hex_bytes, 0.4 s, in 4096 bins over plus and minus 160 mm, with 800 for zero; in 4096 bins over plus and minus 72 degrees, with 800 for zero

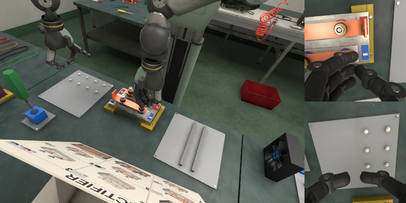R -298 390 535, 0 100 -1, 45 1 89, 13, tips 0 -16 129, 23 102 129, 0 14 130, -23 101 130. L 31 404 386, 1 100 0, 82 -1 -57, 0, tips 0 8 145, 23 -5 146, 0 -6 147, -23 -4 146. Base. Camera 517, 9 72 69, 99 -12 0

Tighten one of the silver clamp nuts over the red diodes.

800800800800800800E618008008008008008008008008008008008008067FE7FF7F27EAD8CFFF800800800800800800800800800800800800800800800
